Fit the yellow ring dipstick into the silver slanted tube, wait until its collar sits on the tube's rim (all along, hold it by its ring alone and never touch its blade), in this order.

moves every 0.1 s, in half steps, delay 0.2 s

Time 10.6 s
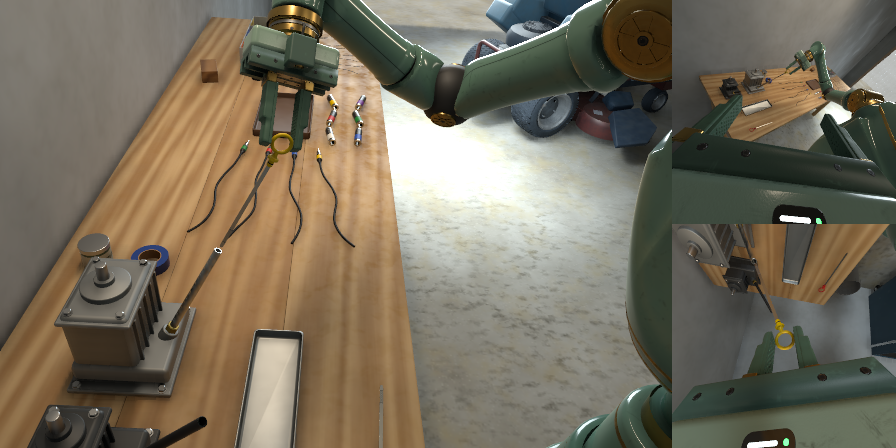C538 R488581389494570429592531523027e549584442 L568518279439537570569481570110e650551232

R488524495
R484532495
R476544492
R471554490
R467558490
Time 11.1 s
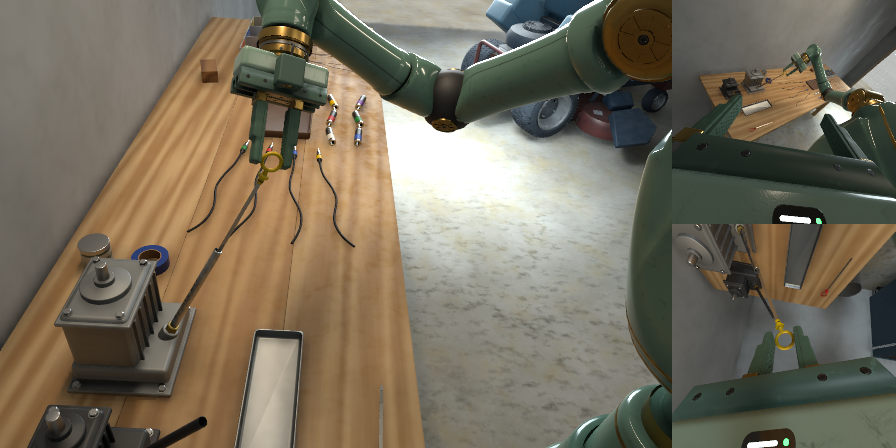C538 R485587388494570429592531523027e549585440 L568518279439537570569481570110e650551232

R467560490
R467560490
R469558490
R474548492e490512475
R482536495
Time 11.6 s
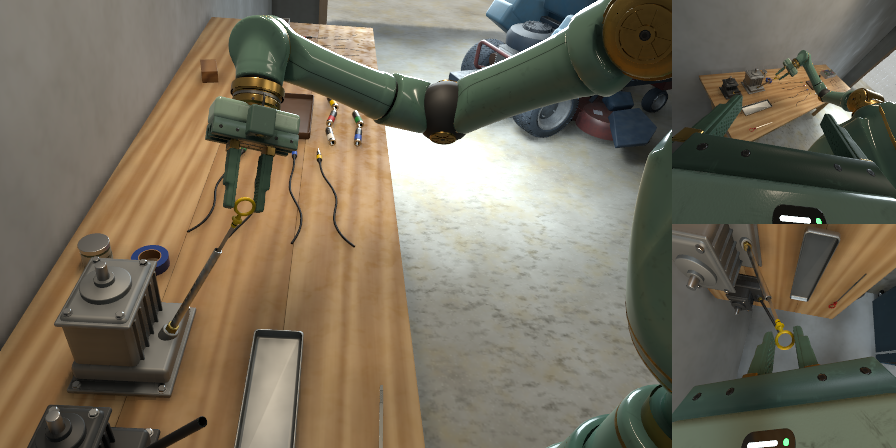C538 R476603385494570429592531523027e547588436 L568518279439537570569481570110e650551232

R488524497
R490520497
R492514497
R494510498
R496510498
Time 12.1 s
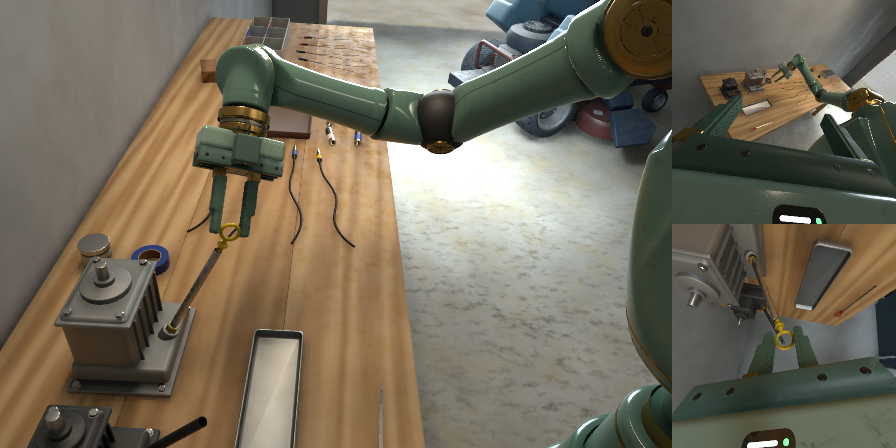C538 R472611384494570429592531522027e545590431 L568518279439537570569481570110e650551232

R496510498
R496508500
hold
R498506498502500500500
hold
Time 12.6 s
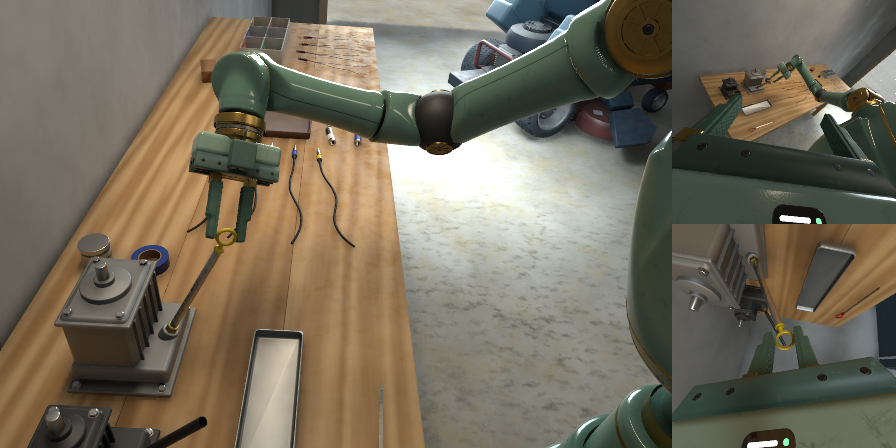C538 R471613384494570428592531523027e544590430 L569518280439537570569481570110e650551232

R500504498
R500502500
R502500500
R502498500
hold
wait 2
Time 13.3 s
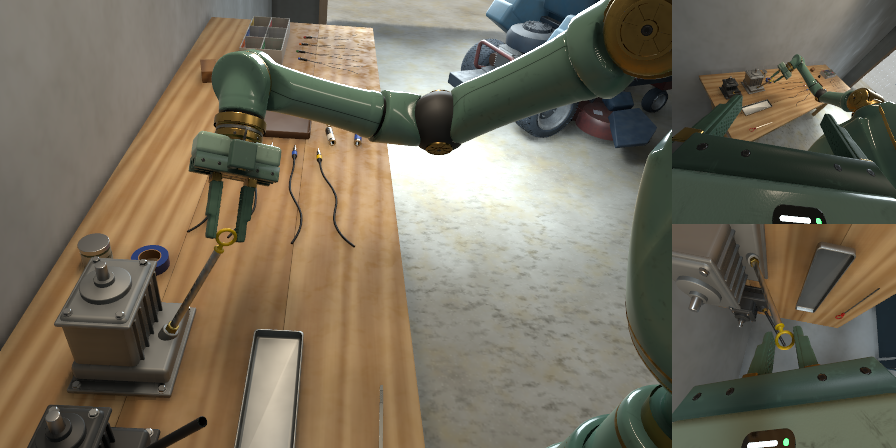C538 R471613384494570429592531523027e545590431 L568518279439537570569481570110e650551232

hold
R502498500500500500527
hold
R502498500
hold
R504492504
R507480510
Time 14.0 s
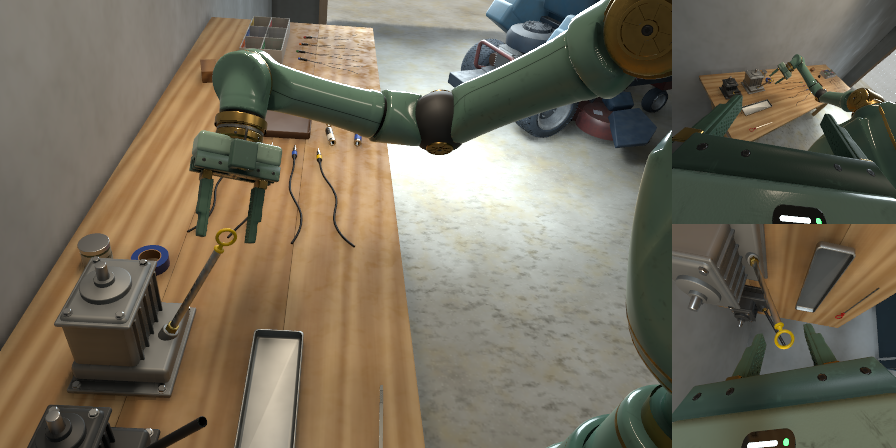C538 R471613384494570429592531523054e545590431 L568518279439537570569481570110e650551232

R515460521
R522438533
R525426542
R526426540e506474532
R522436533e502478524
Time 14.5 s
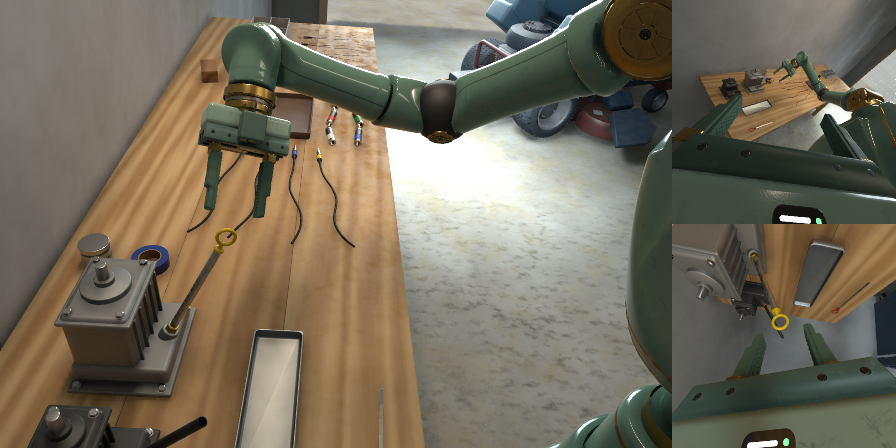C538 R474603389493570429592531522054e546587435 L568518279439537570569481570110e650551232

R516454525
R509472515
R504488506
hold
hold
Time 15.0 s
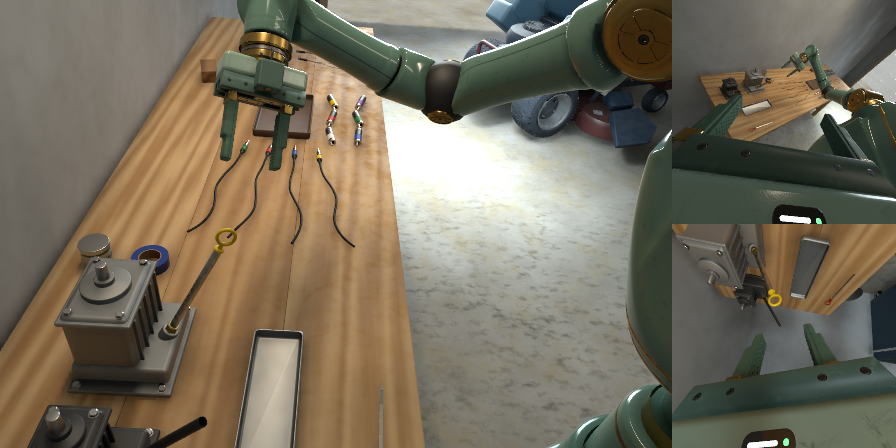C538 R478591396494570429592531523054e547582442 L568518279439537570569481570110e650551232

hold
hold
hold
hold
hold
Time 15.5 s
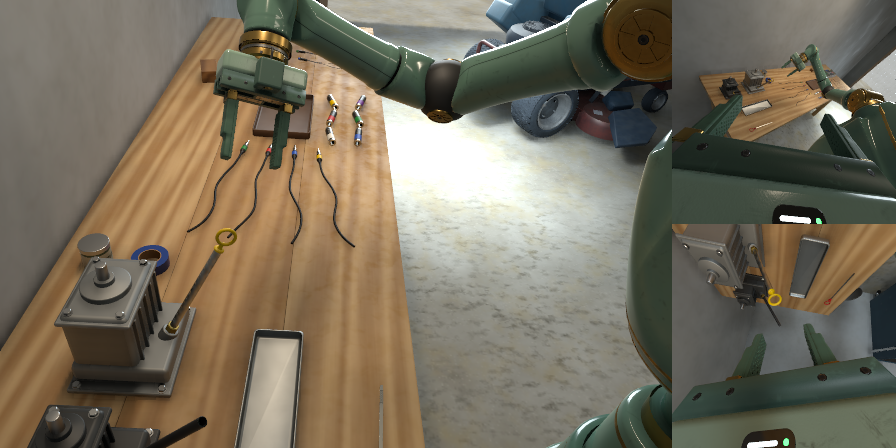C538 R478591396494570429592531523054e547582442 L568518279439537570569481570110e650551232

hold
hold
hold
hold
hold
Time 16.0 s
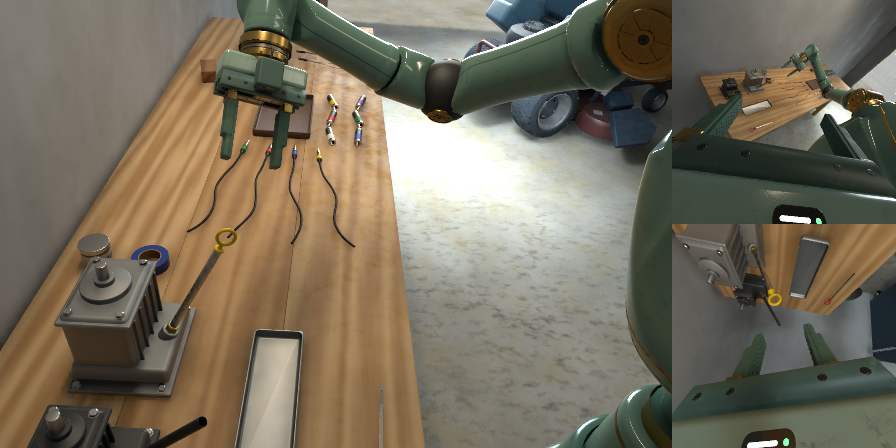C538 R478591396494570429592531523054e547582442 L568518279439537570569481570110e650551232

hold
hold
hold
hold
hold
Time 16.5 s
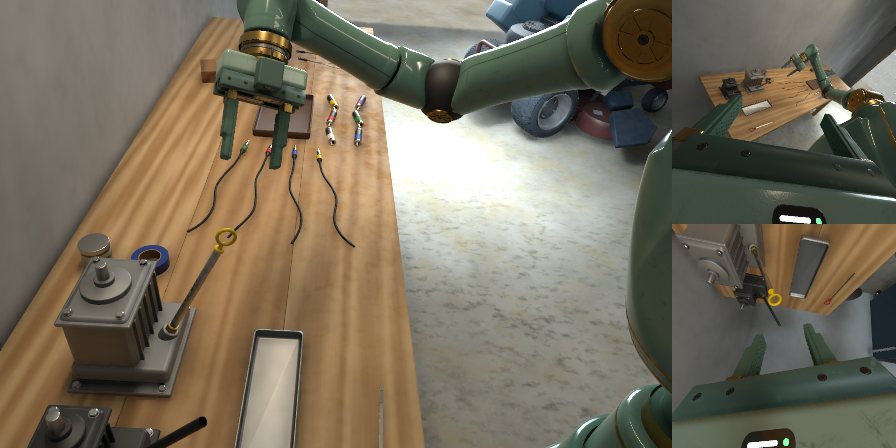C538 R478591396494570429592531523054e547582442 L568518279439537570569481570110e650551232

done
